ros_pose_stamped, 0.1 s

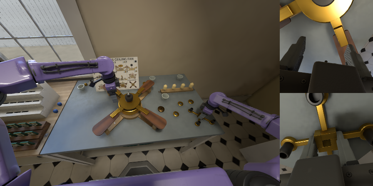R 440 -512 22, -1 0 -100, 72 -69 0, 39. L 518 119 234, 1 0 -100, -98 -19 -1, 79. Base. Camera 129 -6 675, 66 -6 -75, -9 -100 0
right_pose: {position: {x: 0.4399, y: -0.5119, z: 0.0221}, orientation: {x: 0.920, y: 0.392, z: -0.004, w: 0.001}}
right_gripper: {position: 0.0393}
left_pose: {position: {x: 0.5183, y: 0.1186, z: 0.2343}, orientation: {x: -0.771, y: 0.637, z: -0.005, w: 0.002}}
left_gripper: {position: 0.0788}
base: {forward: 0.0000, left: 0.0000, turn_left: 0.000}

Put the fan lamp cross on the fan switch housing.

right_pose: {position: {x: 0.4394, y: -0.5121, z: 0.0229}, orientation: {x: 0.920, y: 0.391, z: -0.004, w: 0.001}}
right_gripper: {position: 0.0034}
left_pose: {position: {x: 0.4841, y: 0.1856, z: 0.2582}, orientation: {x: -0.873, y: 0.488, z: -0.001, w: 0.000}}
base: {forward: 0.0002, left: 0.0000, turn_left: 0.000}
